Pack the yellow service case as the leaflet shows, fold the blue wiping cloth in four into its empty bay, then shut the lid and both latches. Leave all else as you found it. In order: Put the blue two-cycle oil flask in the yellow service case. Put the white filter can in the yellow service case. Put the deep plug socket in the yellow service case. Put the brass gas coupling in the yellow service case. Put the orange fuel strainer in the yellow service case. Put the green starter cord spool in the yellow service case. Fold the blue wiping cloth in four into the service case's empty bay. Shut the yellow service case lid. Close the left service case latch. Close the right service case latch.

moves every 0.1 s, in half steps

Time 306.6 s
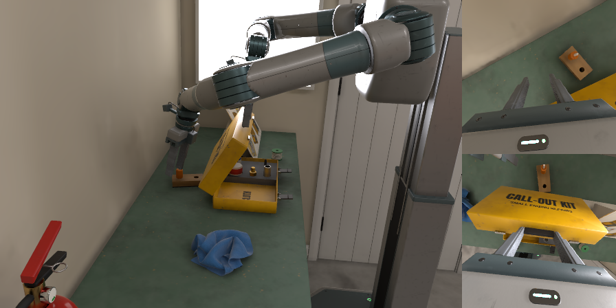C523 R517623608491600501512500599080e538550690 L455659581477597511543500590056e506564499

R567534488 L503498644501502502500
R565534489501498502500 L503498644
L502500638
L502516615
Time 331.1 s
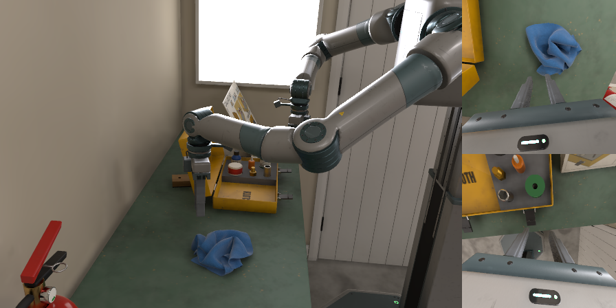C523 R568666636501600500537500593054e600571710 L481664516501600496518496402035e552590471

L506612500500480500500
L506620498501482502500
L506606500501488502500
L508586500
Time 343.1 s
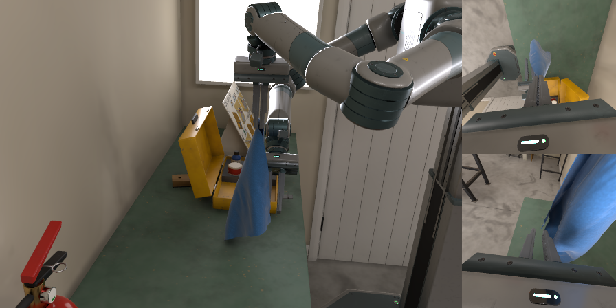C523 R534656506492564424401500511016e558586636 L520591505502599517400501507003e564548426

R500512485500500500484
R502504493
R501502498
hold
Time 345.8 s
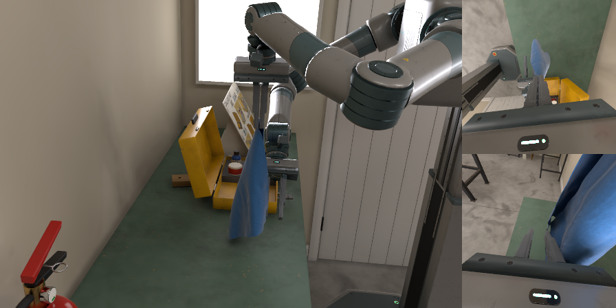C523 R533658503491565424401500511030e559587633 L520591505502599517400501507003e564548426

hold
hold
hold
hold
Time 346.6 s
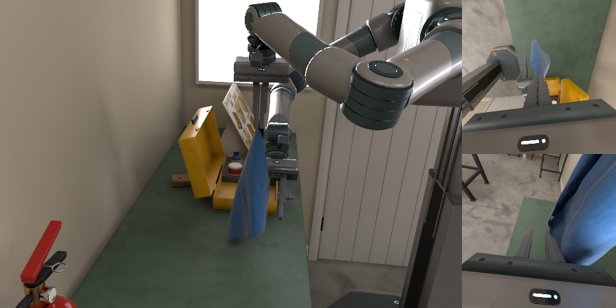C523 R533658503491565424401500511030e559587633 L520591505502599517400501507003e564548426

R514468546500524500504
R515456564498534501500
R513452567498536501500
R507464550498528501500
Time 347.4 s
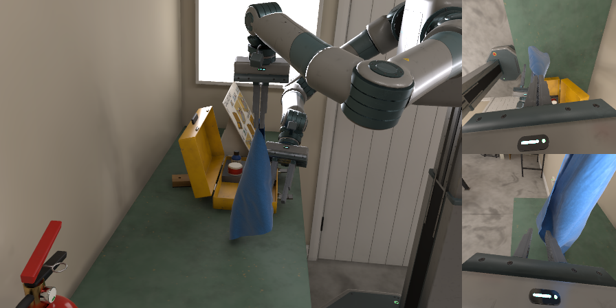C523 R535650514475564428405500532034e569599646 L520591505502598517400501507003e564548426

hold
L503496505501502502500
hold
hold
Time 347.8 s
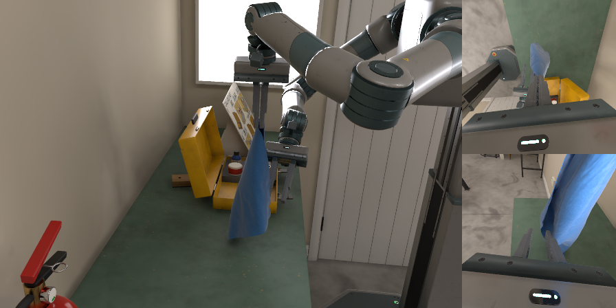C523 R535650514475564428405500532034e569599646 L520591505502598517400501508003e564548426

L502498501500500500500
hold
hold
hold
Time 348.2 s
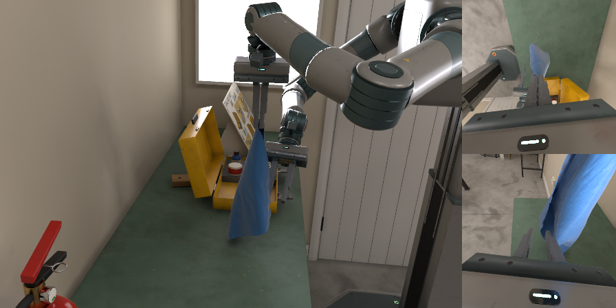C523 R535650514475564428405500532034e569599646 L520591505502598517400501508003e564548426

hold
hold
hold
L502498501
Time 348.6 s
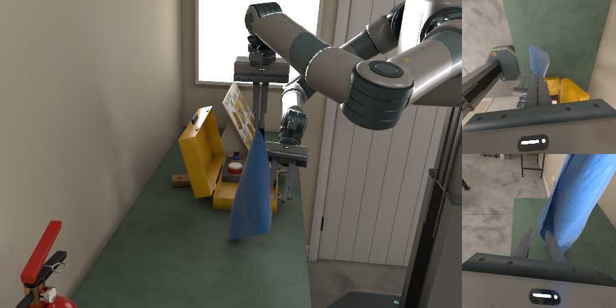C523 R535650514475564428405500532034e569599646 L520591505502598517400501508003e564548426

hold
hold
R497508488
R490518476
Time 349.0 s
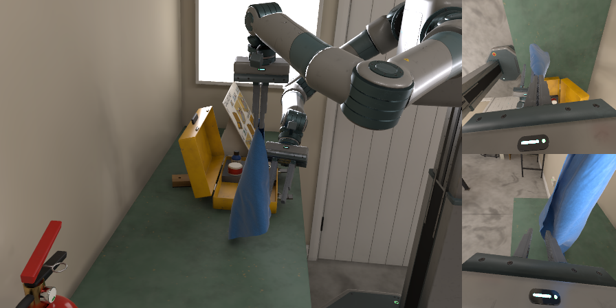C523 R535650514475564428405500532034e569599646 L520591505502598517400501508003e564548426

R487526464
R484528461
R483528459
R484526463
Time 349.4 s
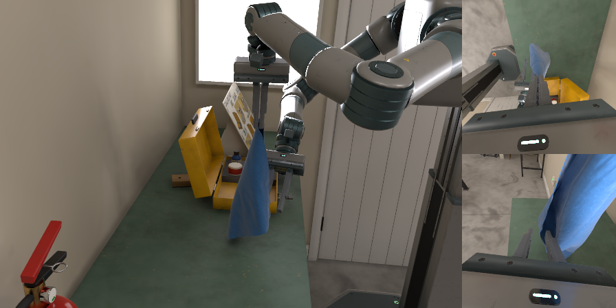C523 R532655508476564427405500532034e569600639 L520591505502598517400501508003e564548426

R489520474
hold
hold
hold
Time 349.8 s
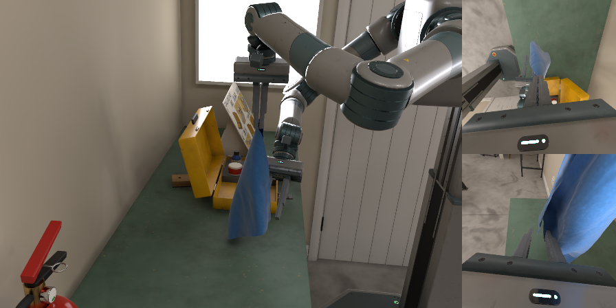C523 R531658504475564428405500532034e568601635 L520591505502598517400501508003e564548426

hold
hold
hold
hold
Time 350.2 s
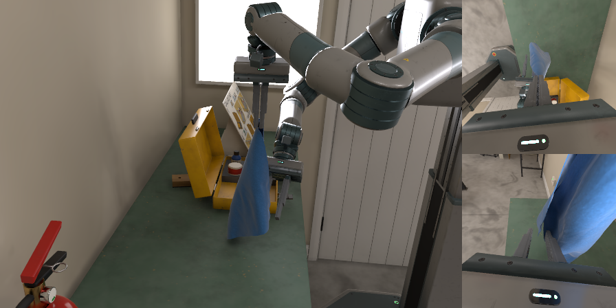C523 R531658504475564428405500532034e568601634 L520591505502598517400501508003e564548426

hold
hold
hold
hold
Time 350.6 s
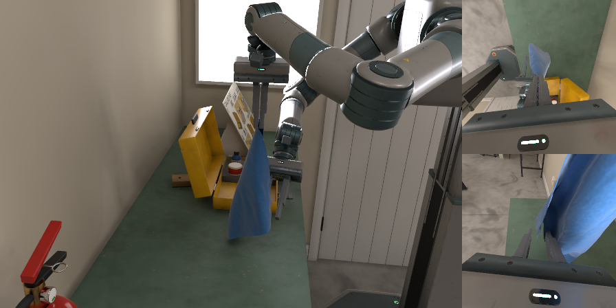C523 R531658504475564428405500532034e568601634 L520591505502598517400501508003e564548426

hold
hold
hold
hold
R504498501500500500491
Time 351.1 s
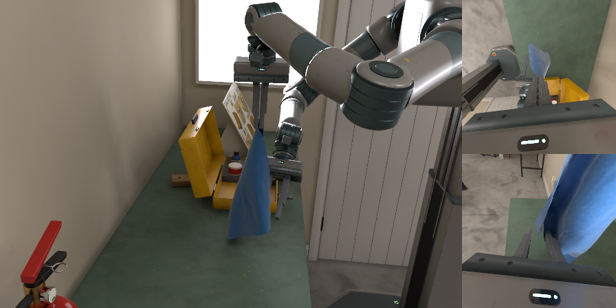C523 R531658504475564428405500532034e568601634 L520591505502598517400501508003e564548426

R506498500500500500482
R508498500
R508496500
hold
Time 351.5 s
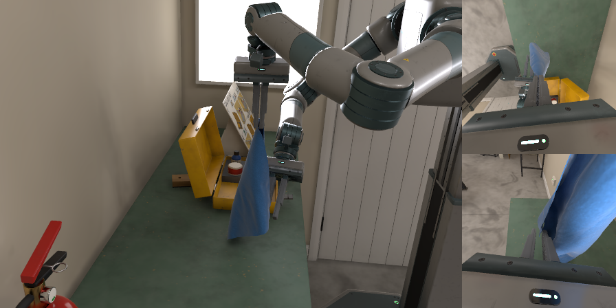C523 R531658504475564428405500532016e569601634 L520591505502598517400501508003e564548426

hold
R504498501
hold
hold
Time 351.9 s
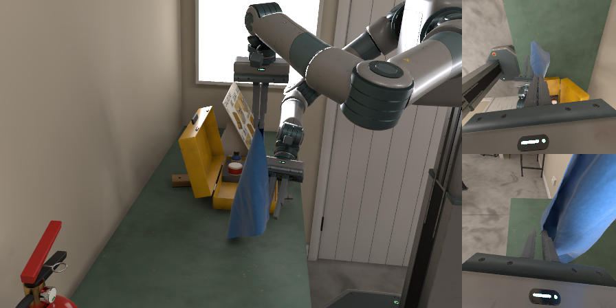C523 R532658504475564428405500532016e569601634 L520591505502598517400501508003e564548426

hold
hold
hold
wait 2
R504486501
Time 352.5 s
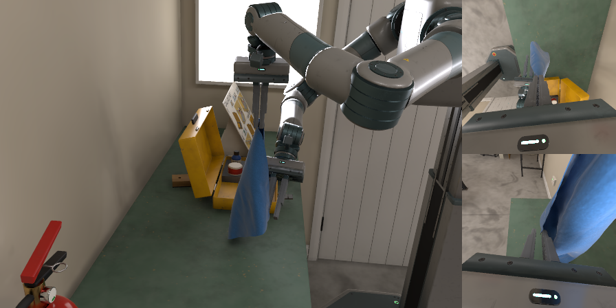C523 R532658504475564428405500532016e569601634 L520591505502598517400501508003e564548426

R506476500
R504476501
hold
R502492501
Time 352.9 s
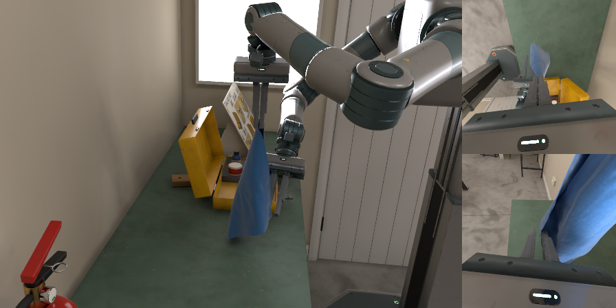C523 R532655504475564428405500532016e568601635 L520591505502598517400501508003e564548426

hold
hold
hold
hold
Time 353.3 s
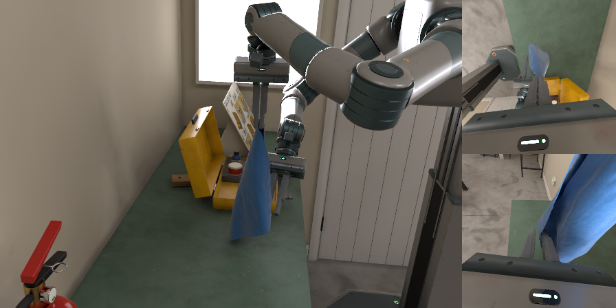C523 R532655504475564428405500532016e568601635 L520591505502598517400501508003e564548426

hold
hold
hold
hold
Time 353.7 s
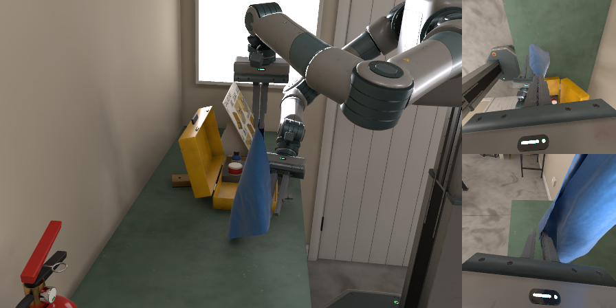C523 R532655504475564428405500532016e568601635 L520591505502598517400501508003e564548426

hold
hold
hold
hold
R502498501500500500493
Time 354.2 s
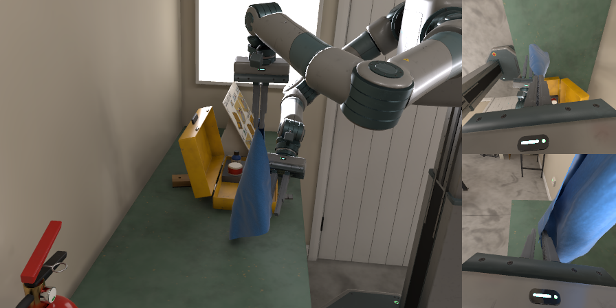C523 R532655504475564428405500532016e568601635 L520591505502598517400501508003e564548426

hold
hold
hold
R502498501500500500492
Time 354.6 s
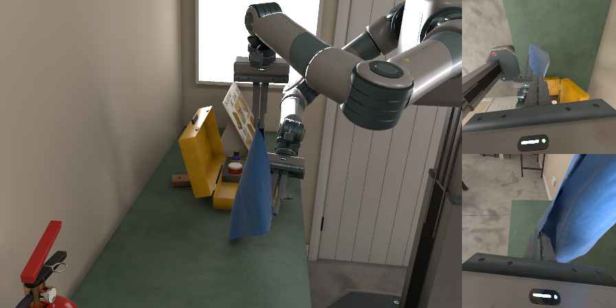C523 R532655504475565428405500532002e568601635 L520591505502598517400501508003e564548426

R502500499
hold
hold
hold
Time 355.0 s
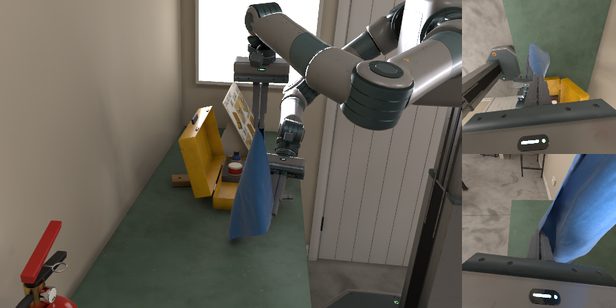C523 R532655503476565428405500532002e568601634 L520591505502598517400501508003e564548426

hold
hold
hold
R483468521510496499500 L486502487500476494500
R462438543522492496500 L469508469503450487500
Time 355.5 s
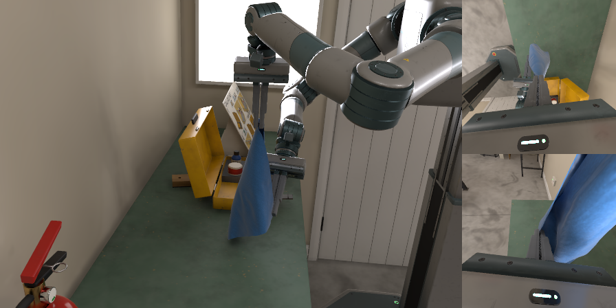C523 R532655504476565428405500532002e567600634 L519591505502598517400501506003e564548426

R441408561531490494500e405350510 L453514454505428480500
R435398568537488490500 L445518446505418478500e512500489
R432392573541488489500 L440518445504414476500
R431390576541488489500 L440516445504412476500
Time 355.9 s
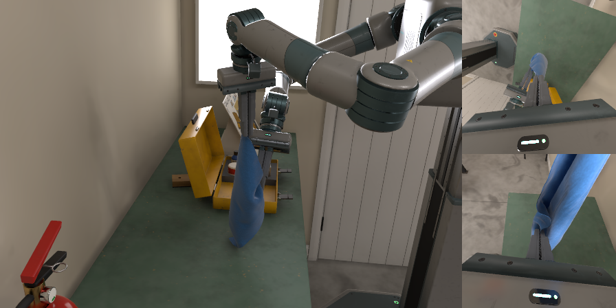C523 R520638515483580442403498526002e551569636 L509595495506597522410515459003e566548424

R433388577541488491500 L441516447504412476500
R433386575541488491500 L443516447505412478500
R433384575541488491500 L440516445505412478500
R431384576541488489500 L440518443504410476500
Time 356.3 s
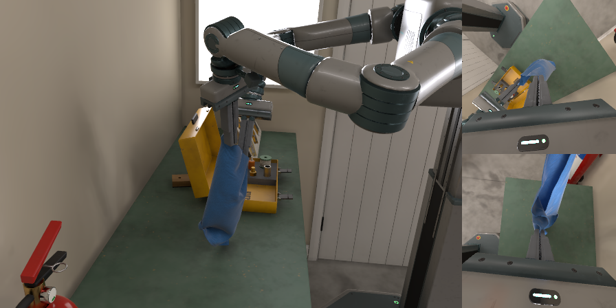C523 R509622526489590458402498520002e546553634 L501597488507596528438526426003e567549424

R431386576541488489500 L438520446504410476500
R430394574539488490500 L438524450504414476500
R427434562531490494500 L430538462502432483500
R429486545522492496500e500474436 L429556475501454489500
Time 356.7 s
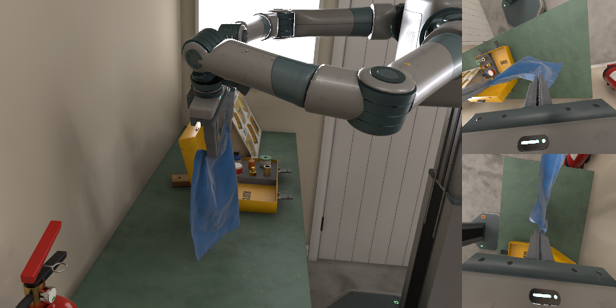C523 R498606537497597478401500513002e544538626 L490601479506594534482534408003e565550426

R451546527e502516452 L451582488499476496500
R483588515e504548474 L484602496499488498500
R533604506e503560503 L535608493498496501500
R578602496e504560524 L580602490
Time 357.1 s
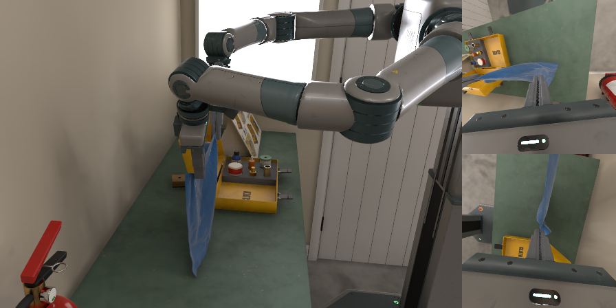C523 R492616540499598483401501511002e544542621 L485616478505594535494535407003e564556428

R613588491e506550538 L616586485
R634574490e506544540 L636570481
R643564488e507540533 L644560481
R644558490e507538525 L644554483
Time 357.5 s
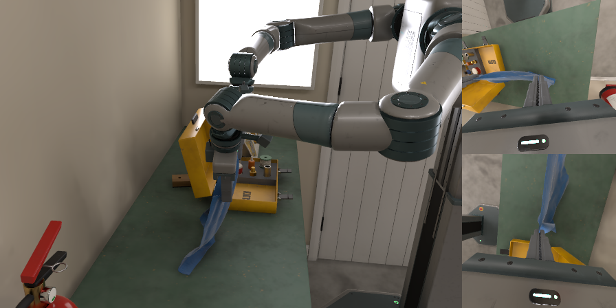C523 R511629537497598483401499511002e545548627 L504629475504594534494535406003e579559417

R638560489e507542513 L637556485
R627562490e508542508 L626558486
R618566492 L618562486
R613570491 L612566486
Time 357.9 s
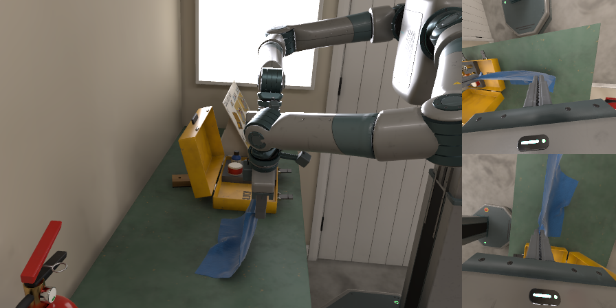C523 R531639535497599483401499511002e546554629 L524639473503594534494535406003e593557408

R610570492 L610568486
R609572490 L608568487
R605568491 L604566488
R597564493 L595560490
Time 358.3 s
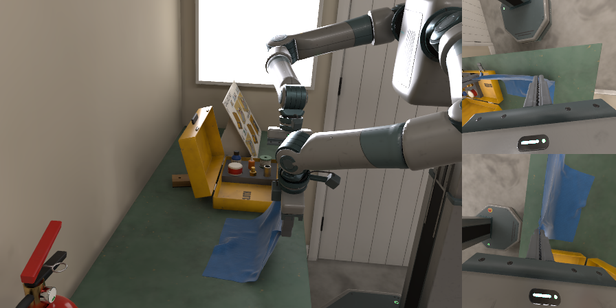C523 R547650533498599483401499511002e548563627 L540650471504594535494535406003e603554404

R573544496e510536491 L570542492
R543524499
hold
hold
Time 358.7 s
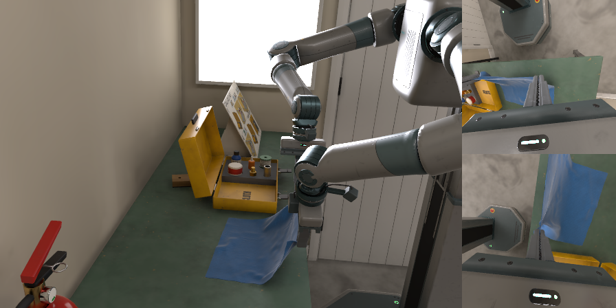C523 R555656532498599483401499511002e549567626 L548656470504594535494535406003e607553402

hold
hold
hold
hold
R493496504499504498500 L482494501496472491500
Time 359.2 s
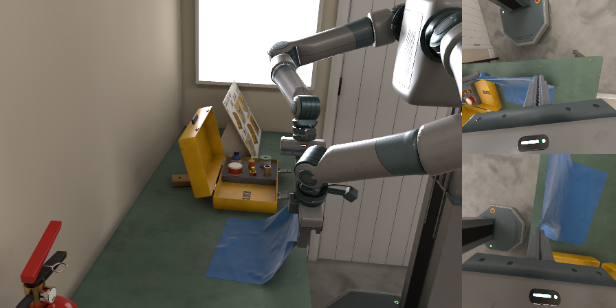C523 R555656532498599483401500511002e549567626 L548656470504594535494535406003e607554403

R479494506499506498500 L459492502491442482500
R467492507498510499500 L439490503489418474500
R462492506498510499500 L433490505489410472500e454526522
R462492506498510499500 L431488505489406472500e451526525
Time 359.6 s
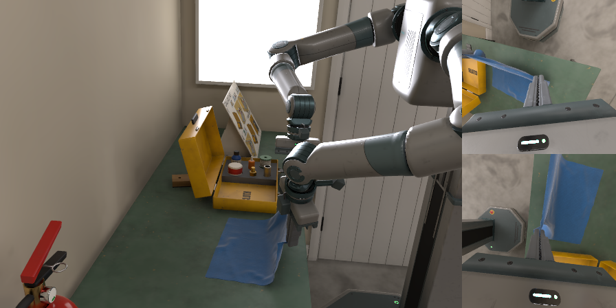C523 R551655533498598483401501515002e549567627 L540655471503595532532530410003e602557405

R462492506499510498500 L433490503487406472500e449522526
R463496508499510498500 L433492505487404472500
R461500508499510498500 L431496505487408472500
R448510514498508501500 L426508509490428478500
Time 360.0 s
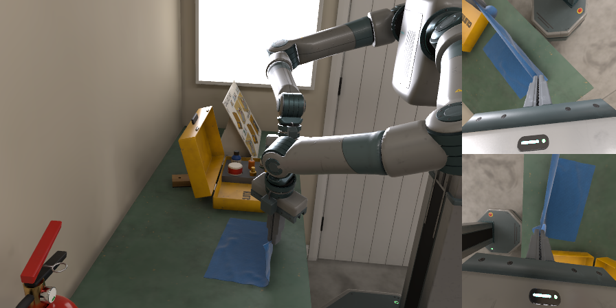C523 R544655533499599483402502520002e549566627 L529655472503596528576516437003e594561409

R432524518 L417522513492454486500
R417540523 L408538520
R410554527 L405552523
R412564529e509528487 L408560522
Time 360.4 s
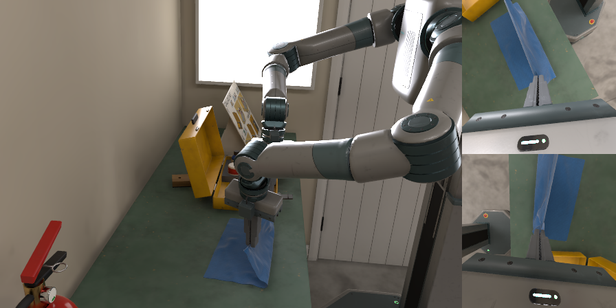C523 R531660536498598483402502522002e550569627 L515660474504596527588509454003e583569417

R420568527 L416564520
R430568524 L428564517
R440568522 L438564514
R447568520 L445564512
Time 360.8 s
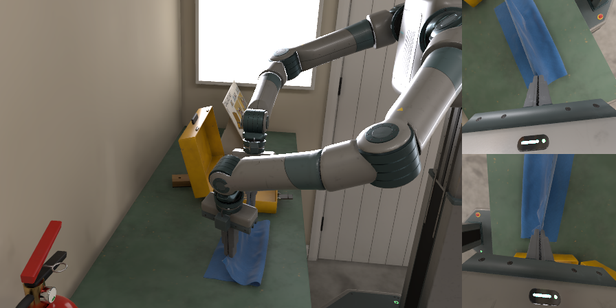C523 R519671539499598482402503522002e551574624 L503671478505596527588509454003e574577428

R451568519 L449566511
R455568518 L451566511
R457566517501502502510 L453562510497500503509
R467552515 L463548508
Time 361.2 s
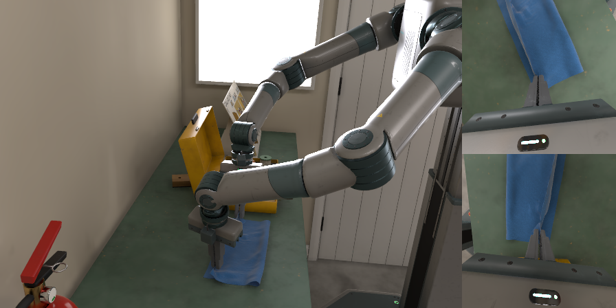C523 R511682542499598483402503522012e554580619 L495682479504596526588509454008e567583439

R475534508501500502504 L472530511499500502509
R475516508 L474514511
R472504511501500502508 L471502509499500502507
R477482514 L472480505
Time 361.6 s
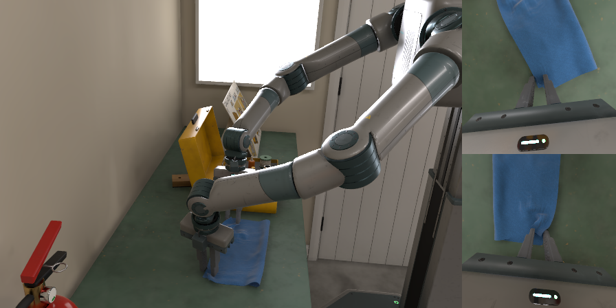C523 R506686543498599483402502522024e556583615 L490686481504596526588509454024e563586446

R488460518498500501511e486474516 L478458495498500501511
R507434521 L497432482
R526420522 L514418474500500500500
R529434517 L519434477
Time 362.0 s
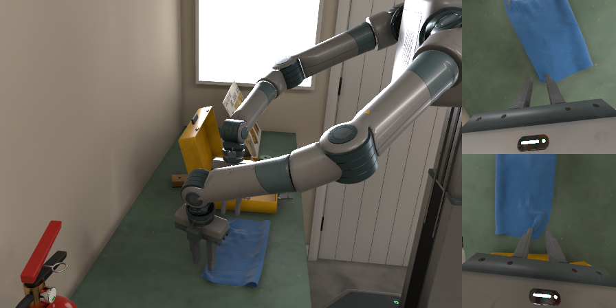C523 R505678546498598482402502522035e553577621 L487678479504597525588509454035e563581443

R521458511 L515460486
L509484496
hold
hold
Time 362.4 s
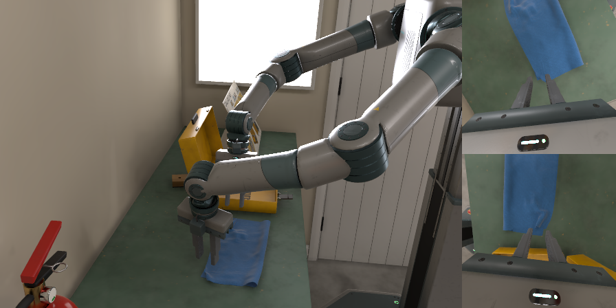C523 R507673547498598482402502522035e552575625 L489674477503597526588509454035e565579439

hold
R503514487512498499500 L510510514482480501497
R499528473524496498500 L519526526465462501495
R499546465530496496500 L523544533457452501500
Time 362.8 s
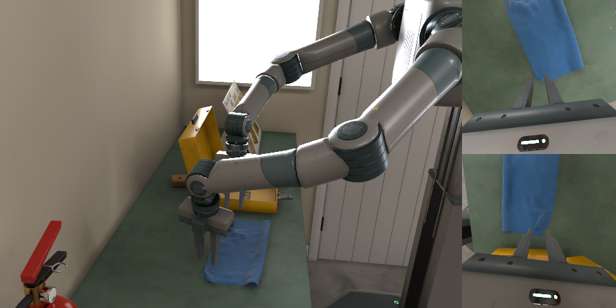C523 R507676545499599487402502521035e552575619 L490675478502598519592506461030e565579439

R498554468528496497500 L522556527461456500500
R499556480518498499500 L516556521473468499500
R501552487511498501500 L511552518
R501540496 L507540511492492500500
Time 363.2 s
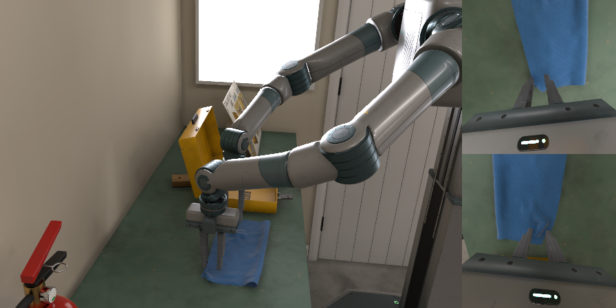C523 R506686541501600499402501520035e558581598 L492685482501600501598500480030e562584446

R503528497 L504528509
L503516505
R502506501501500502490 L503506503500500500491
R502506501500500500490 L502506501
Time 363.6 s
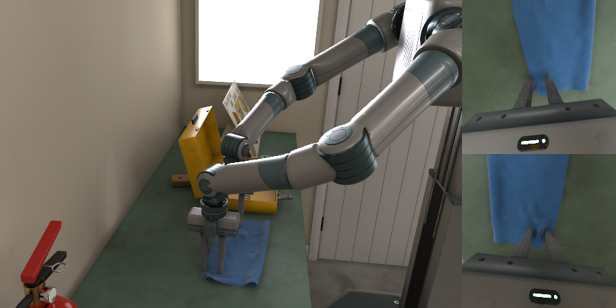C523 R506688540500600500402500519033e559582596 L492687482500600500598500481025e562585447

R503506503500500500490 L502506499500502500490
R503506505500500500490
R506506507500500500490 L503506497500500500492
R506506509500500500492 L503506495499500498492
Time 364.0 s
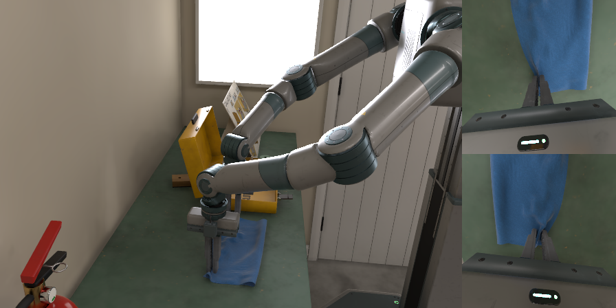C523 R506688540500600500402500519015e559582595 L492687483499600500598501480006e562585447

R506506509499500498493 L504506493
R506506509 L504506493499500498495
R507506511 L504506491
hold
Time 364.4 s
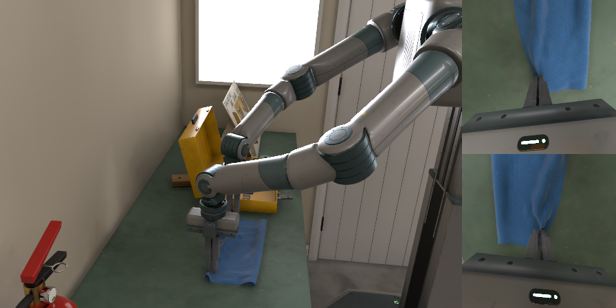C523 R506688541500600500402500519007e559582597 L492687482500600500598500481003e562585447

R505506511500500500495 L504506491
R505506511
hold
hold
